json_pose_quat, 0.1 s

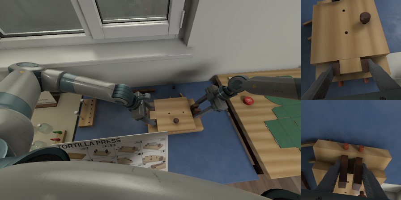R 503 -181 88, -14 48 -87, -96 -27 1, 51. L 438 53 83, 13 -47 -87, -96 -27 0, 84. Base. Head 9 57. Camera 127 11 736, 53 9 -84, 16 -99 0
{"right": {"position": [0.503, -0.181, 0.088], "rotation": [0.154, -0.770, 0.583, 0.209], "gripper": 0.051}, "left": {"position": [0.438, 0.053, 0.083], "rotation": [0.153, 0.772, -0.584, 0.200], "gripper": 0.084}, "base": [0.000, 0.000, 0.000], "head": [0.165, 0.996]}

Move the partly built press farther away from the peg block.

{"right": {"position": [0.511, -0.214, 0.091], "rotation": [0.155, -0.769, 0.584, 0.208], "gripper": 0.011}, "left": {"position": [0.445, 0.020, 0.087], "rotation": [0.158, 0.769, -0.584, 0.205], "gripper": 0.044}}
